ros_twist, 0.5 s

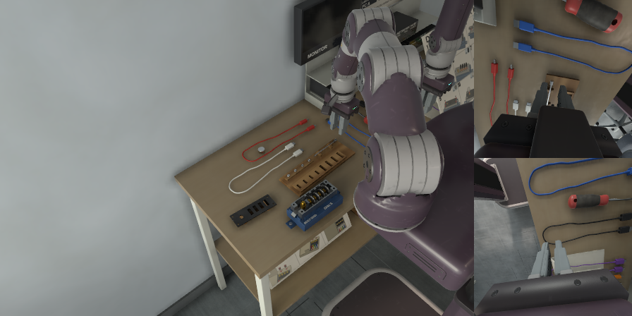R 298 -319 123, -1 1 -100, 100 0 -1, 12. L 441 -107 75, 0 0 -100, -100 -5 0, 24. Base. Camera -156 618 940, 60 -34 -73, -59 -80 -11

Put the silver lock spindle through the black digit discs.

right_twist: {linear: {x: 0.000, y: 0.000, z: 0.000}, angular: {x: 0.00, y: 0.00, z: 0.00}}
right_gripper: {position: 0.012}
left_twist: {linear: {x: 0.001, y: -0.002, z: -0.003}, angular: {x: 0.00, y: 0.00, z: -0.01}}
left_gripper: {position: 0.024}
cmd_vel: {linear: {x: 0.000, y: 0.000}, angular: {z: 0.000}}
